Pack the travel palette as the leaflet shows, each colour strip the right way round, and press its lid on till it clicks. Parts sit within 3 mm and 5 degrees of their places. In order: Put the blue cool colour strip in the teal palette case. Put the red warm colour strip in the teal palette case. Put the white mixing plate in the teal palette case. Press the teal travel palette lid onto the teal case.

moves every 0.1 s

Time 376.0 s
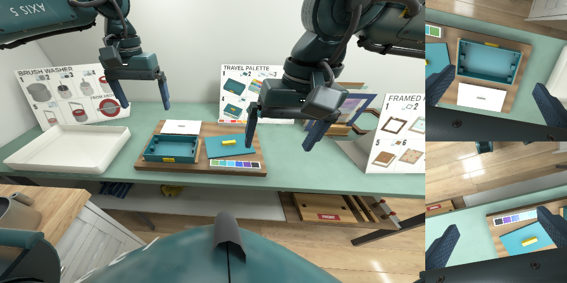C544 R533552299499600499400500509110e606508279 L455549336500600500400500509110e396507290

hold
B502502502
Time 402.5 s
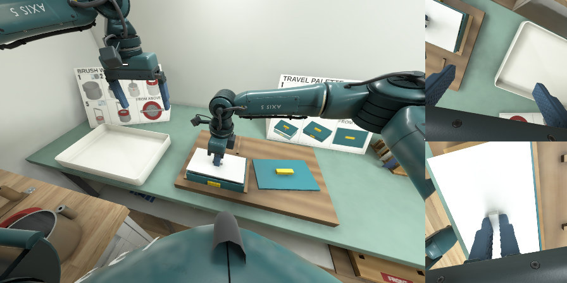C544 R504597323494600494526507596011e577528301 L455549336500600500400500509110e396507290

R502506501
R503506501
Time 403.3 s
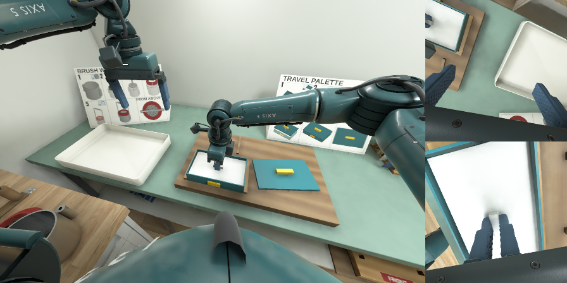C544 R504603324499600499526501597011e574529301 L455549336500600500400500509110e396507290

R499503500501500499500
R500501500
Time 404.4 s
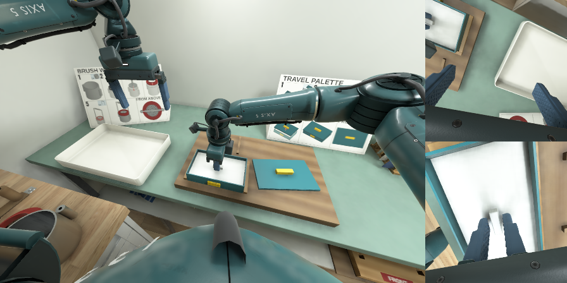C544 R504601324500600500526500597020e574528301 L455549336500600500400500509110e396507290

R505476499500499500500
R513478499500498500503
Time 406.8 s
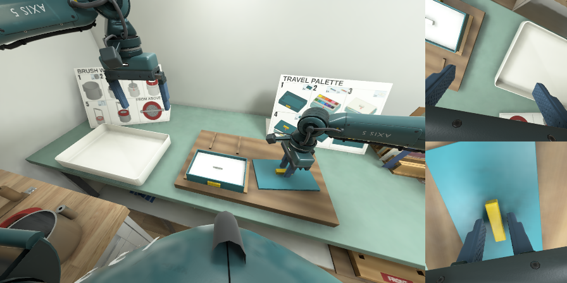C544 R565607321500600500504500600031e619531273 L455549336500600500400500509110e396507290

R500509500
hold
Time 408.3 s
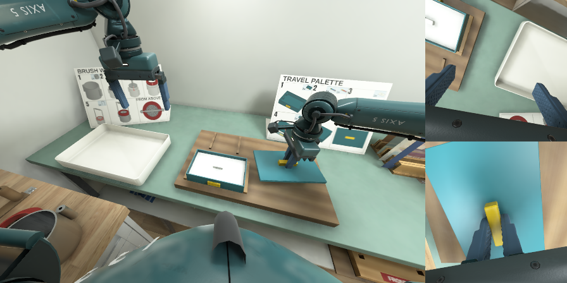C544 R562595321500600500505500600016e619528272 L455549336500600500400500509110e396507290

R470490501499503501500e483491518
R459497502499504501500e476492525
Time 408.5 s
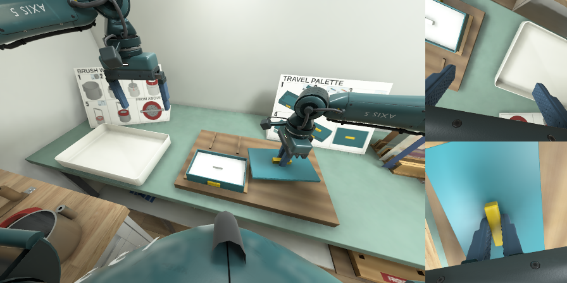C544 R555593322500600499508501600016e616525275 L455549336500600500400500509110e396507290

R452499503499505501500
R449500502500505501500
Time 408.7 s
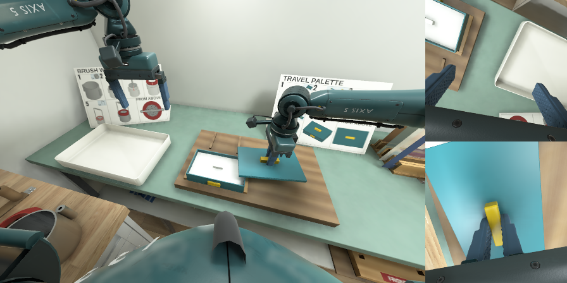C544 R544593322499600498512502599016e610524282 L455548336500600500400500509110e397507290

R448500502500505501500
R448500502500506501500
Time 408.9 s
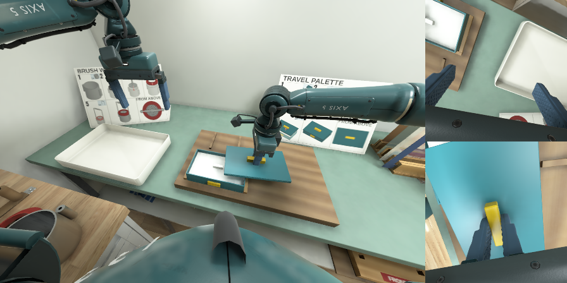C544 R533593323499600498515502599016e602524288 L455548336500600500400500509110e396507290

R448500502499506502500
R449500502499505502500e459499521
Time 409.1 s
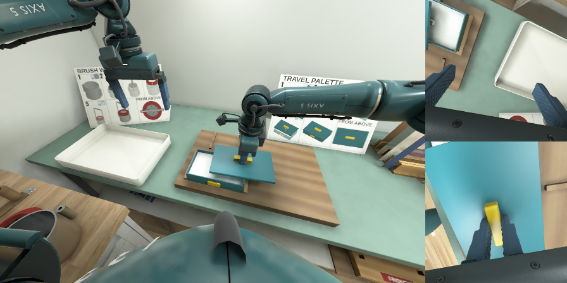C544 R522593323498600497520503598016e594525293 L455549336500600500400500509110e397507290

R453502502500505501500e461498517
R459503502500504501500
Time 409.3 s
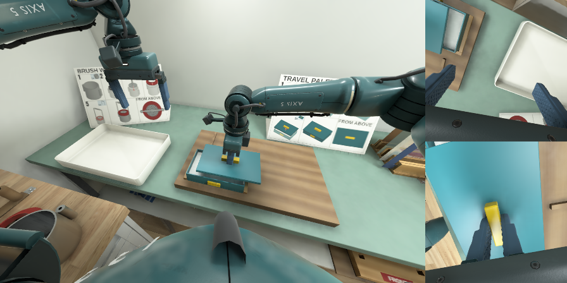C544 R512594323497600497523503597016e585524297 L455549336500600500400500509110e397507290

R470503501500503501500
R482502501500502501500
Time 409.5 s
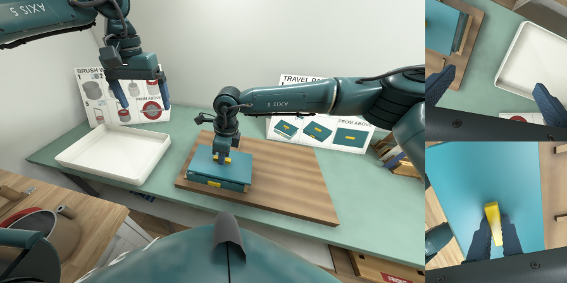C544 R507595324497600497525504597016e579525300 L455549336500600500400500509110e397507290

R492500501
R498500500
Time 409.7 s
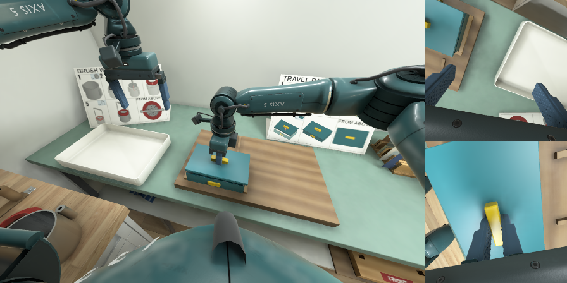C544 R505595324496600497526504597016e577525300 L455548336500600500400500509110e396507290

hold
hold
hold
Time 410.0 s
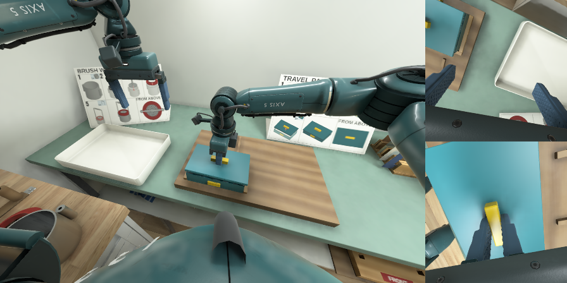C544 R505595324496600497526504597016e577525300 L455548336500600500400500509110e396507290

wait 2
R499501500499500499500
R499502500
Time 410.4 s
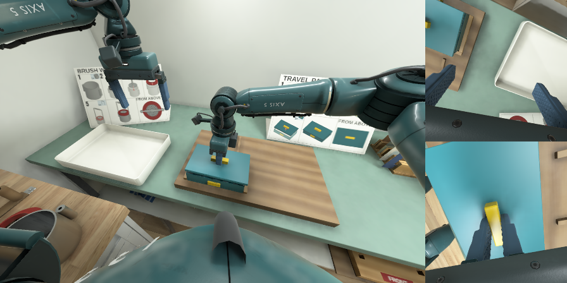C544 R505595324497600496526504597016e577525300 L455548336500600500400500509110e396507290

R499503500499500499500
R498503499
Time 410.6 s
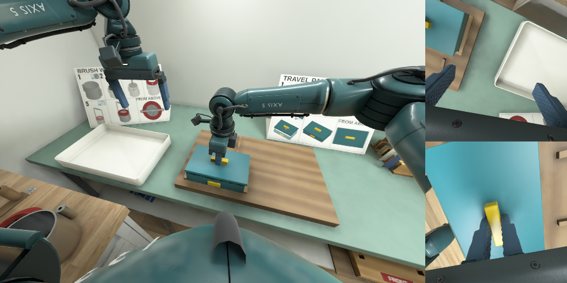C544 R505596324497600496526505597016e576526300 L455548336500600500400500509110e396507290

R497503498
R497503499
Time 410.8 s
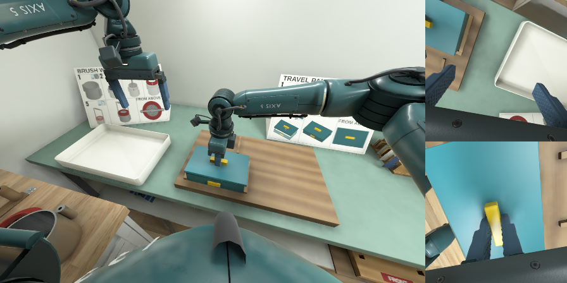C544 R504596323498600496526505597016e576526301 L455548336500600500400500509110e396507290

R498503499
R500503500501500499500
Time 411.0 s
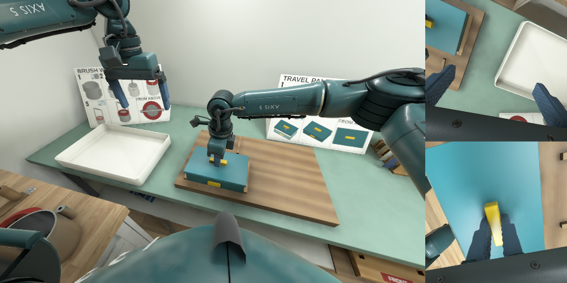C544 R504597323498600496526505596016e575526301 L455548336500600500400500509110e396507290

R500503500502500499500
R500504500502500498500
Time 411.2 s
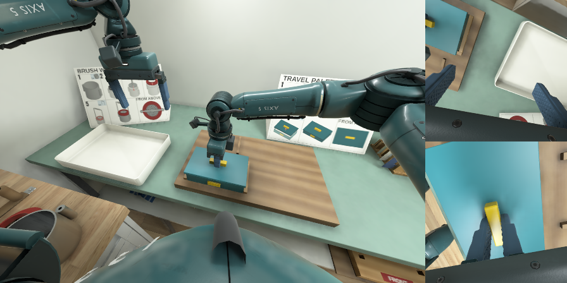C544 R504598323499600497526503597016e575526301 L455548336500600500400500509110e396507290

R501505500502500498500
R501507500
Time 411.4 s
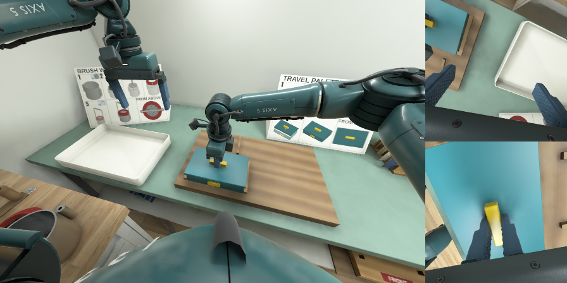C544 R504599323500600498526501597016e574526301 L455548336500600500400500509110e396507290

R500508500
R500510500
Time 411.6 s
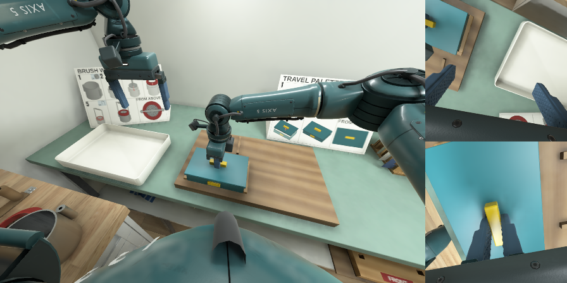C544 R504599324500600499526501597016e574526302 L455548336500600500400500509110e396507291

R500512500
R501513500
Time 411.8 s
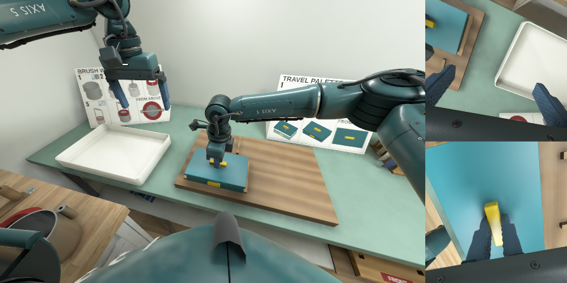C544 R504599324500600499526501597016e574527302 L455548336500600500400500509110e396507291

R500511500
R500506500
R500501500
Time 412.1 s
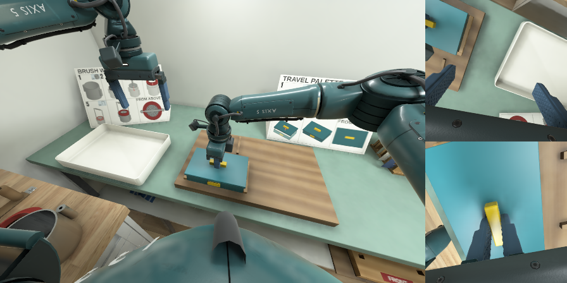C544 R504599324500600499526501597016e574527302 L455549336500600500400500509110e396507291

R500497500
R500494500
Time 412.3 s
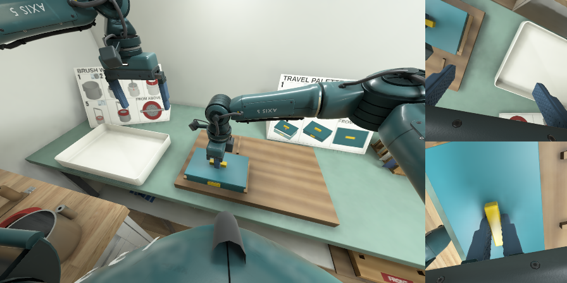C544 R504599323500600499526501597016e574526301 L455549336500600500400500509110e396507290

hold
R500495500
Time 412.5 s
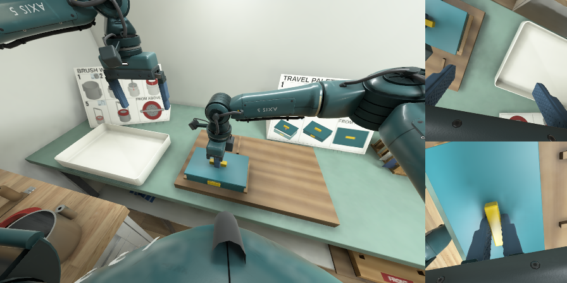C544 R504598323500600499526501597016e574526301 L455548336500600500400500509110e396507290

hold
hold
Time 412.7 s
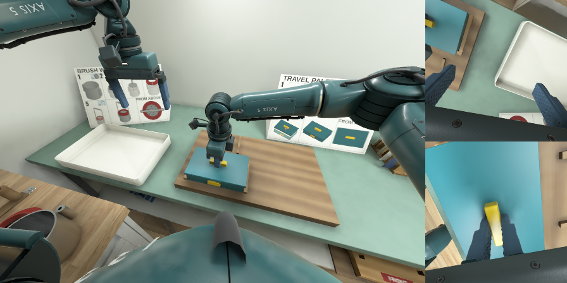C544 R504598323500600499526501597016e574526301 L455548336500600500400500509110e396507290

hold
R500500500
R500502500
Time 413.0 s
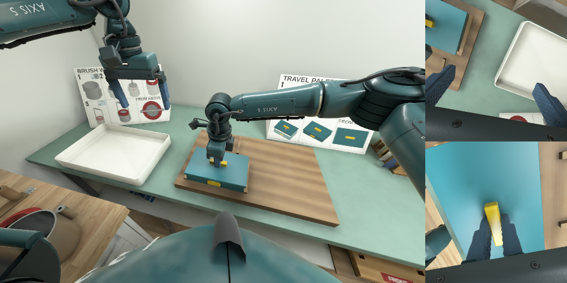C544 R504598323500600499526501597016e574526301 L455548336500600500400500509110e396507290

R500503500
R500502500500500500515
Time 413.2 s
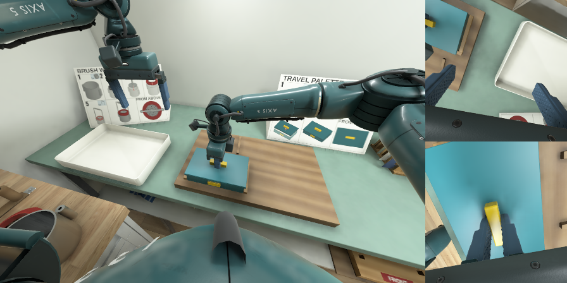C544 R504599323500600499526501597016e574526301 L455548336500600500400500509110e396507290

hold
hold
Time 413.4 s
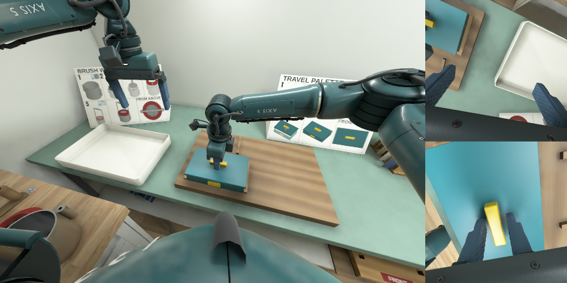C544 R504599323500600499526501597030e574526301 L455548336500600500400500509110e396507290

hold
R500500499
R500493499
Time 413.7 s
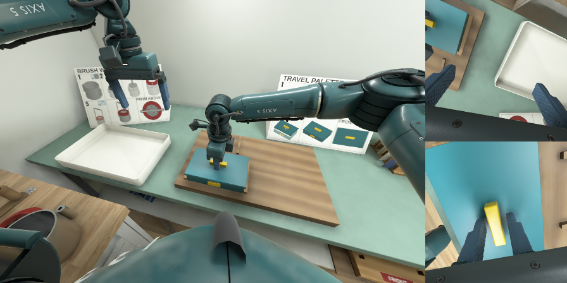C544 R504599323500600499526501597031e574527301 L455549336500600500400500509110e396507290

R500483500
R500469498
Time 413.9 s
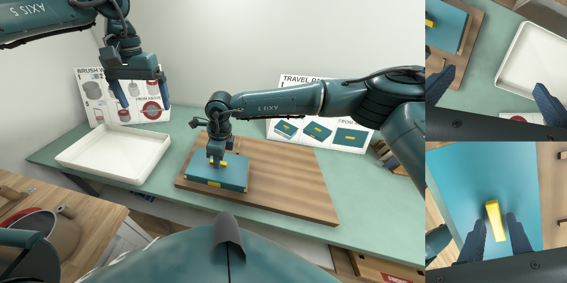C544 R504596323500600499526501597031e575525301 L455549336500600500400500509110e396507290

R499457494
R499452486
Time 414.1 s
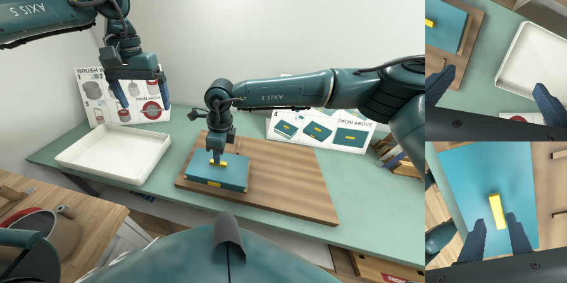C544 R504587322500600499526501597031e575520300 L455549336500600500400500509110e396507290

R498455478e503471491
R498468478e502478493
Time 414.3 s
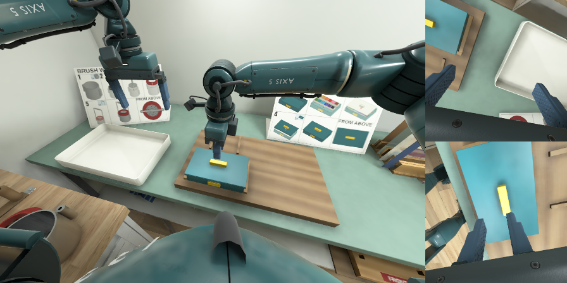C544 R504577318500600499526501597031e576514298 L455549336500600500400500509110e396507290

R498481484
R500492492
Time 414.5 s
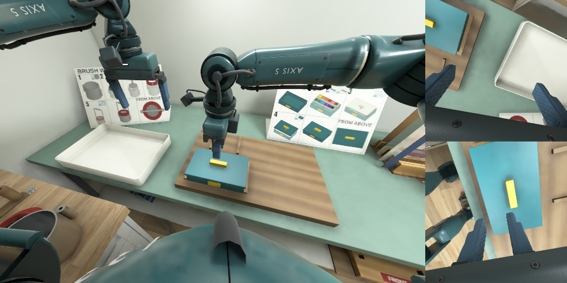C544 R504573314501600499526501597031e577512297 L455549336500600500400500509110e396507290

R500498498
hold
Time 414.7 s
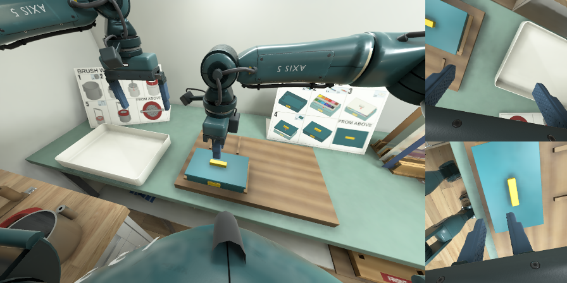C544 R504572313501600499526501597031e577511297 L455549336500600500400500509110e396507290

hold
hold
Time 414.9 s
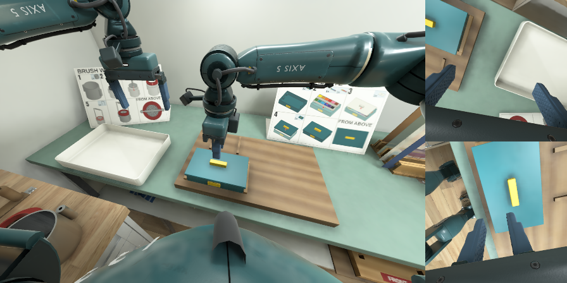C544 R504572313501600499526501597031e577511297 L455549336500600500400500509110e396507290

hold
hold
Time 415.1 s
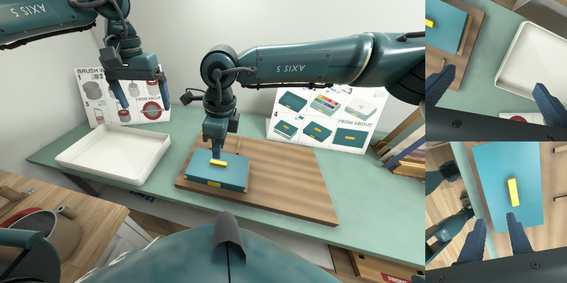C544 R503572313501600498526501597031e577511297 L455549336500600500400500509110e396507290

hold
hold
